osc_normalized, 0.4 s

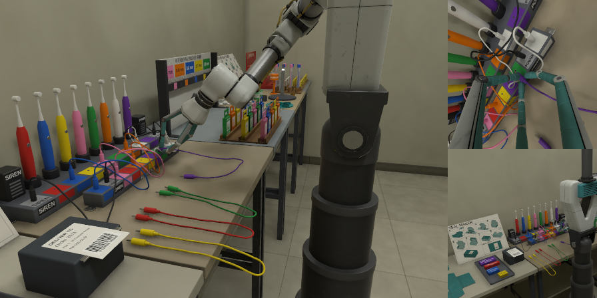R 533 -314 49, 65 -1 -76, -76 1 -65, 13, tips 0 -13 198, 12 5 199, -13 5 199. Base. Camera 45 644 391, 28 -91 -31, -96 -29 -1

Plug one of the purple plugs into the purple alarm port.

[-0.009, 0.001, -0.018, -0.003, -0.253, 0.004, 0.85, 0.000, 0.006, -0.002, 0.000, 0.000, 0.000, 0.000, 0.000, 0.000, 0.000, 0.000, 0.000]
